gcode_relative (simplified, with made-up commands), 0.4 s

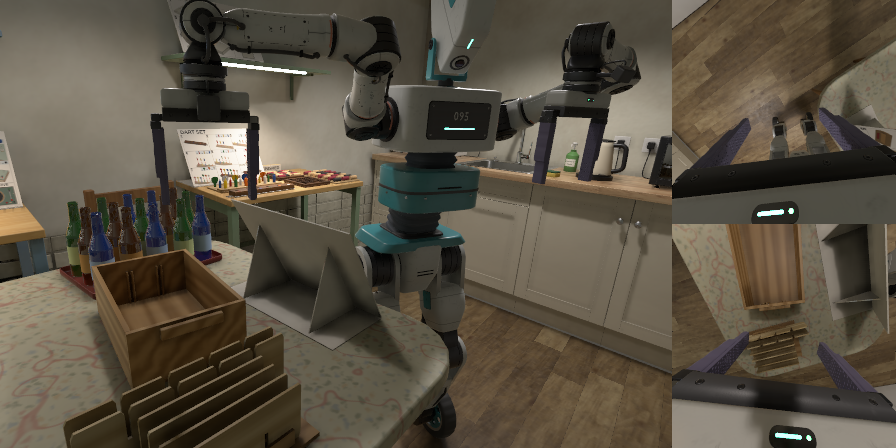R 316 -654 1102, 0 0 -100, 0 100 0, 128. L 439 37 1129, 0 0 -100, 0 -100 0, 128. Base. Camera 994 -725 1250, -87 39 -28, 40 92 4

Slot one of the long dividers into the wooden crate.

T1 G91 G1 X1.6 Y-1.6 Z-5.1 A-0.1 B0.5 C2.5 S88.0
T2 G91 G1 X0.0 Y0.1 Z-0.4
M100 (base) 0.4 0.0 0.0
